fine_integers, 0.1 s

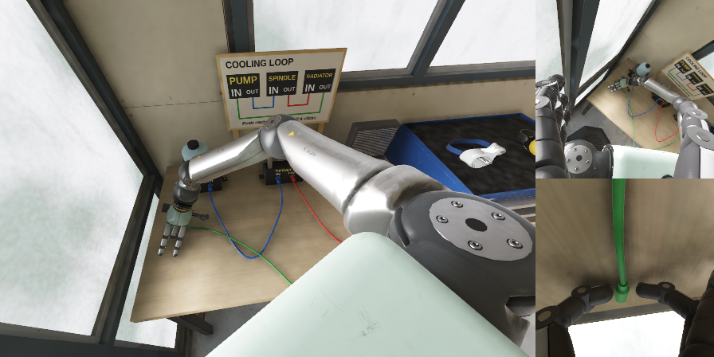R 623 15 857, 17 41 -89, -85 52 7, 23, tips 0 -22 129, 23 100 131, 0 19 130, -23 102 129. L 186 229 1621, 77 -18 -62, 8 -92 38, 126, tips 0 76 145, 23 -74 147, 0 -74 147, -23 -74 147. Base. Head -36 49. Camera 116 -45 1569, 53 -39 -75, -59 -81 0
62350,1492,85693,-13317,24043,3998,2318,0,-2157,12859,2303,10022,13134,0,1932,13036,-2303,10220,12937,18636,22934,162068,25500,3368,11726,12610,0,7574,14486,2303,-7407,14654,0,-7407,14654,-2303,-7407,14654,0,0,0,-6281,8491

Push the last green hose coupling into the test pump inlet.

62320,1520,85416,-13320,24036,3992,2330,0,-2126,12876,2303,10299,12870,0,1926,13002,-2303,10268,12884,18643,22950,162065,25500,3365,11733,12610,0,7574,14486,2303,-7408,14653,0,-7408,14653,-2303,-7408,14653,-8,4,0,-6278,8491
